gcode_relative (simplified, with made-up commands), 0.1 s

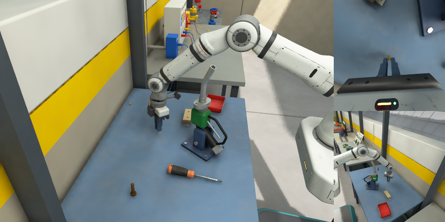R 724 -68 49, 1 1 -100, -69 73 0, 10. Base. Camera 448 816 744, 22 -81 -55, -97 -26 0

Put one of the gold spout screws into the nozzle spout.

G91 G1 X-9.7 Y-7.4 Z11.7 A2.9 B-2.6 C1.3 S7.1
